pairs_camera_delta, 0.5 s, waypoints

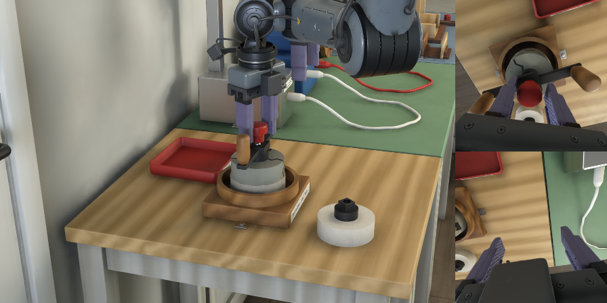R 157 -171 1530, 3 92 40, 34 -38 86, 94. L 53 -37 1343, 3 91 40, 75 -29 60, 46. Base. Camera 647, -3 -92 -40

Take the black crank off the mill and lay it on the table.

R: position x=+0 y=+0 z=+0 | L: position x=-1 y=+1 z=+0 rotation rx=+0.6 ry=+22.0 rz=+9.7 | base forward=+0 left=+0 turn_left=+0.0
